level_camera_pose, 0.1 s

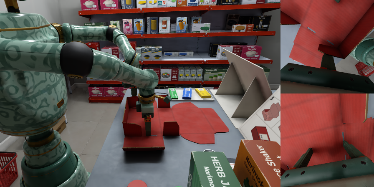R 18 436 621, 1 100 0, 0 0 -100, 99. L -44 397 819, 0 100 0, -94 0 -35, 0. Base. Camera 1301, -1 41 91, 100 3 0
R505609405501600500500500400099 L489599455500600500406500465000 B500500500

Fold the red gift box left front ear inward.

R505612405501600499500499400100 L490599447500600499402500479000
